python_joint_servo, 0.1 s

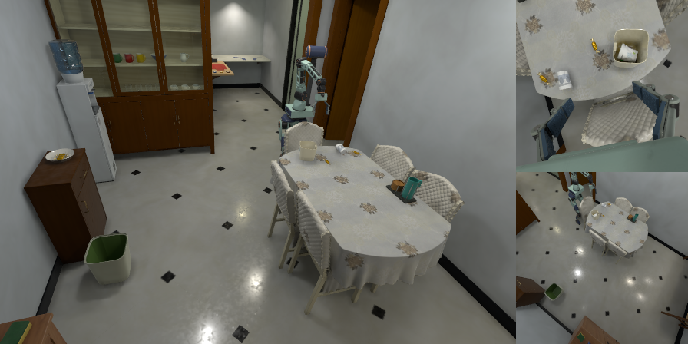R joints 64 14 73 108 -20 50 16, 525 4 1127, 33 1 -94, 2 -100 0, 125. Torso joints 365. Base. Camera 2699 -1173 2031, -80 23 -55, 24 97 6
arm.servo_j([1.115, 0.240, 1.276, 1.880, -0.341, 0.874, 0.278])
arm.gripper.move(0.125)
torso.move(0.365)
base.move(0.000, 0.000, 0.000)

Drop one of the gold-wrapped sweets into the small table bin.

arm.servo_j([0.883, 0.403, 1.106, 1.810, -0.516, 0.867, 0.382])
arm.gripper.move(0.107)
